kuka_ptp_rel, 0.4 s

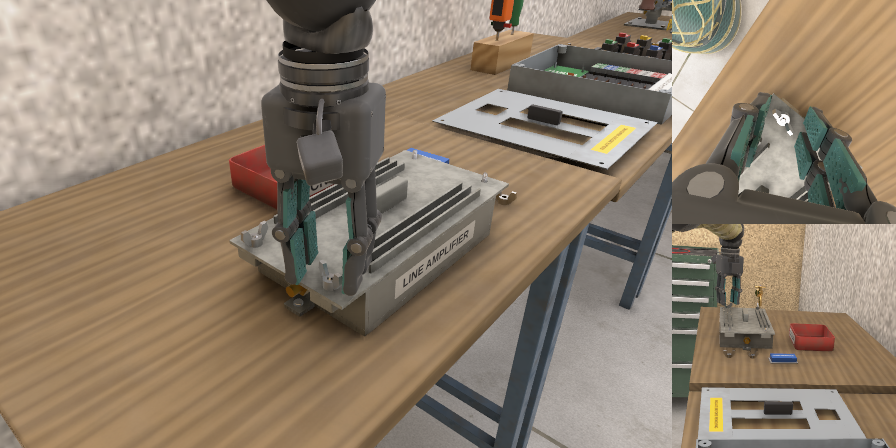R joints 127 34 65 109 -62 -79 -36, 663 -62 91, 0 0 -100, 98 21 0, 38. Torso joints 453. Camera 466 253 352, 44 -73 -52, -86 -51 -1

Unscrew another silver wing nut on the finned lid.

PTP_REL {A1 5.09, A2 -2.31, A3 -6.66, A4 0.05, A5 4.07, A6 4.70, A7 42.31}
SET_torso({t1 0.9})
